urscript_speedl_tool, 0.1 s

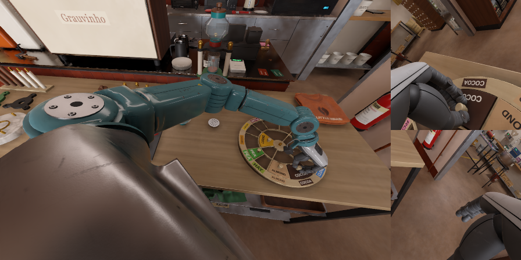R 490 319 -274, 0 100 0, 95 0 31, 96, tips 15 -12 123, 21 106 124, 4 106 125. L 402 484 200, 0 100 0, -87 0 50, 7, tips 15 -35 124, 24 -58 125, 7 -57 125. Base. Head 52 52. Camera 522, 0 78 62, 100 0 0

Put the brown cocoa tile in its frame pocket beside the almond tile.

speedl(in_tool([0.000, 0.000, 0.000, 0.00, 0.00, 0.00]), a=5) # right
rq_move(0) # right
set_thumb([0.000, 0.000, 0.000]) # right
set_index([0.000, 0.000, 0.000]) # right
set_middle([0.000, 0.000, 0.000]) # right
speedl(in_tool([0.000, 0.000, 0.000, 0.00, 0.00, 0.00]), a=5) # left
rq_move(255) # left
set_thumb([0.000, 0.020, 0.010]) # left
set_index([0.000, -0.020, 0.010]) # left
set_middle([0.000, 0.000, 0.000]) # left
set_base([0.000, 0.000, 0.00])
set_head([0.00, 0.00])
